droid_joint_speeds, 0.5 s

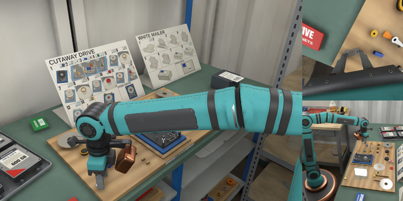R joints -18 0 108 0 72 166, 614 185 28, 0 0 -100, 54 -84 0, 41. Base. Camera 170 556 647, 50 -71 -51, -81 -58 1

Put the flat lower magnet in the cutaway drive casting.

[0.01, -0.04, -0.12, 0.00, 0.16, -0.05, 0.67, 0.000, 0.000, 0.000]
